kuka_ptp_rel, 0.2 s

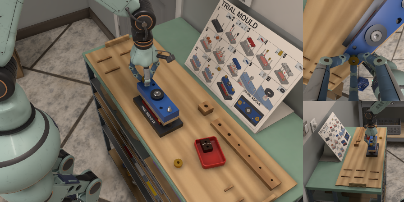R joints 38 15 113 7 45 149, 333 -265 124, 1 0 -100, -98 21 -1, 22, tips 0 -19 146, 17 10 146, -15 9 147. Torso joints 267. Base. Camera -224 -749 848, 51 42 -75, 62 -79 -2

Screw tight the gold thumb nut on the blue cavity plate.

PTP_REL {A1 0.07, A2 -0.04, A3 0.07, A4 -0.02, A5 -0.11, A6 12.83}
GRIP(7.3)
SET_thumb({thumb_x 0.0, thumb_y -6.2, thumb_z 2.5})
SET_index({index_x 7.3, index_y 3.8, index_z 3.4})
SET_middle({middle_x -7.2, middle_y 5.1, middle_z 4.4})
